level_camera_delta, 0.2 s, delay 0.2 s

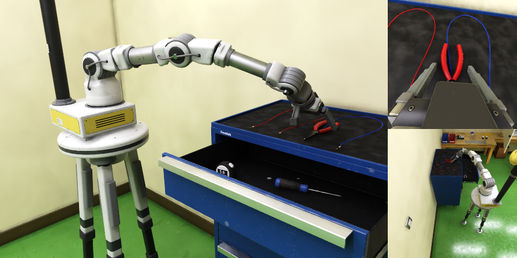R 398 347 1067, 54 70 47, 67 -3 -74, 80. Camera 1334, -1 31 95, 100 5 0

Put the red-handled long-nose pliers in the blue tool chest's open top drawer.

R509511507500500500500
